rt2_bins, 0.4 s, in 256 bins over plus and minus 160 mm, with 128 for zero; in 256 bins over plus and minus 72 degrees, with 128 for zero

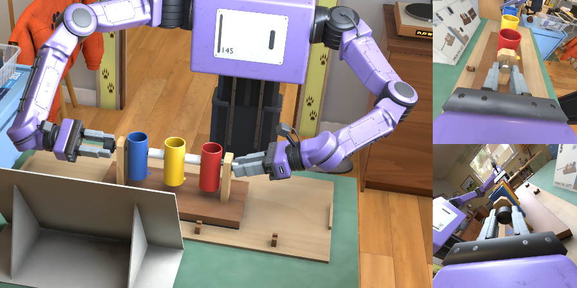R 555 -297 134, 4 100 0, 87 -3 -50, 31. L 569 29 132, -5 -93 -38, -100 5 0, 27. Base. Camera 1998 94 1066, -85 -7 -52, -13 99 7

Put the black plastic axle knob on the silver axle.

0 129 132 128 128 128 128 197 128 128 128 128 128 128 209 128 128 128
